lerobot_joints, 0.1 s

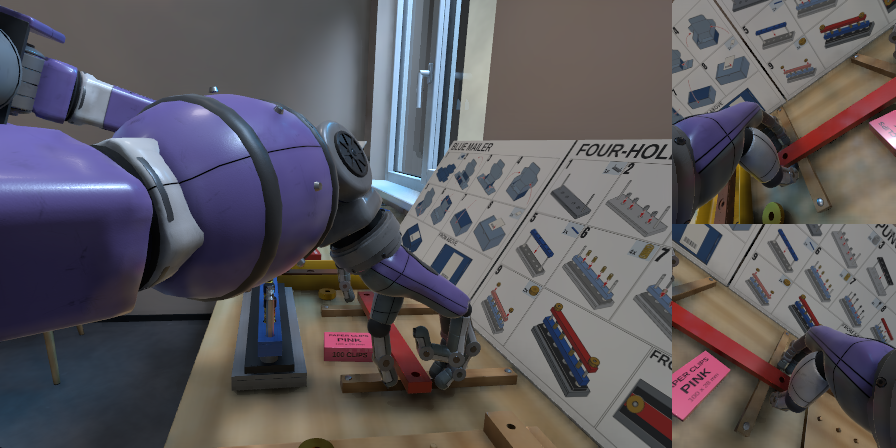R joints 93 43 -69 101 38 -73 59, 602 -158 27, 0 0 -100, 100 -3 0, 36, tips 15 21 124, 24 72 126, 7 72 125, -10 40 66. L joints 106 32 -85 95 41 -70 68, 609 67 27, 0 0 -100, -100 4 0, 36, tips 15 -21 124, 24 -72 125, 6 -72 126, -10 -40 66. Torso joints 325. Base. Camera 448 -521 247, 18 97 -19, 98 -18 4
{"right_j1.pos": 93.2, "right_j2.pos": 42.7, "right_j3.pos": -69.0, "right_j4.pos": 100.7, "right_j5.pos": 37.6, "right_j6.pos": -72.9, "right_j7.pos": 58.7, "right_grip.pos": 37, "right_thumb_x.pos": 15.0, "right_thumb_y.pos": 21.3, "right_thumb_z.pos": 124.0, "right_index_x.pos": 23.6, "right_index_y.pos": 72.2, "right_index_z.pos": 125.6, "right_middle_x.pos": 6.7, "right_middle_y.pos": 71.9, "right_middle_z.pos": 125.3, "right_ring_x.pos": -9.7, "right_ring_y.pos": 40.1, "right_ring_z.pos": 65.6, "left_j1.pos": 105.6, "left_j2.pos": 31.5, "left_j3.pos": -85.4, "left_j4.pos": 95.1, "left_j5.pos": 40.6, "left_j6.pos": -70.4, "left_j7.pos": 68.4, "left_grip.pos": 37, "left_thumb_x.pos": 15.2, "left_thumb_y.pos": -21.4, "left_thumb_z.pos": 124.4, "left_index_x.pos": 23.5, "left_index_y.pos": -72.0, "left_index_z.pos": 125.3, "left_middle_x.pos": 5.8, "left_middle_y.pos": -72.2, "left_middle_z.pos": 125.5, "left_ring_x.pos": -10.0, "left_ring_y.pos": -40.0, "left_ring_z.pos": 65.8, "t1.pos": 324.6, "forward.pos": 0.0, "left.pos": 0.0, "turn_left.pos": 0.0}

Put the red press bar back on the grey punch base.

{"right_j1.pos": 93.2, "right_j2.pos": 42.8, "right_j3.pos": -68.9, "right_j4.pos": 100.8, "right_j5.pos": 37.6, "right_j6.pos": -72.9, "right_j7.pos": 58.7, "right_grip.pos": 34, "right_thumb_x.pos": 15.0, "right_thumb_y.pos": 23.3, "right_thumb_z.pos": 124.0, "right_index_x.pos": 23.6, "right_index_y.pos": 69.2, "right_index_z.pos": 125.6, "right_middle_x.pos": 6.7, "right_middle_y.pos": 68.9, "right_middle_z.pos": 125.3, "right_ring_x.pos": -9.5, "right_ring_y.pos": 40.3, "right_ring_z.pos": 65.3, "left_j1.pos": 105.6, "left_j2.pos": 31.6, "left_j3.pos": -85.3, "left_j4.pos": 95.1, "left_j5.pos": 40.6, "left_j6.pos": -70.3, "left_j7.pos": 68.4, "left_grip.pos": 34, "left_thumb_x.pos": 15.2, "left_thumb_y.pos": -24.4, "left_thumb_z.pos": 124.4, "left_index_x.pos": 23.5, "left_index_y.pos": -70.0, "left_index_z.pos": 125.3, "left_middle_x.pos": 6.8, "left_middle_y.pos": -69.2, "left_middle_z.pos": 125.6, "left_ring_x.pos": -10.0, "left_ring_y.pos": -40.2, "left_ring_z.pos": 65.1, "t1.pos": 324.6, "forward.pos": -0.1, "left.pos": 0.0, "turn_left.pos": 0.0}
